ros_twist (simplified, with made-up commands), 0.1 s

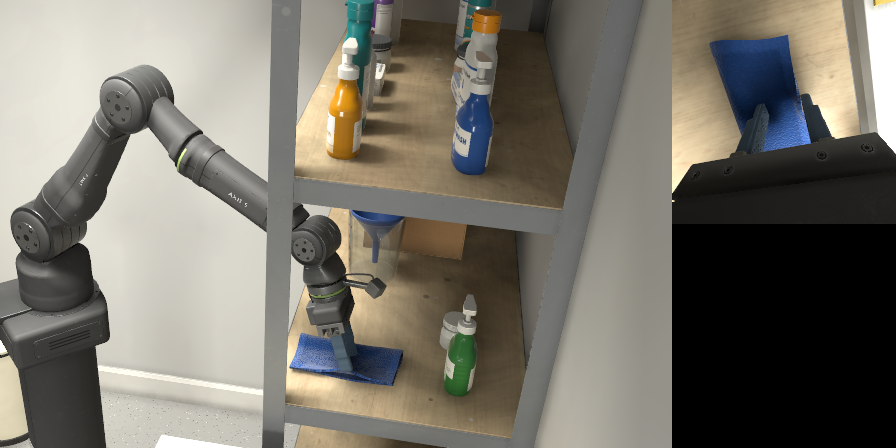R 321 -633 31, 13 -34 -93, -72 -68 14, 44. Camera -409 -1499 936, 54 68 -49, 80 -59 6

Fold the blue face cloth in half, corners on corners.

twist: {linear: {x: 0.001, y: 0.000, z: 0.000}, angular: {x: 0.00, y: 0.00, z: 0.00}}
gripper: {position: 0.044}
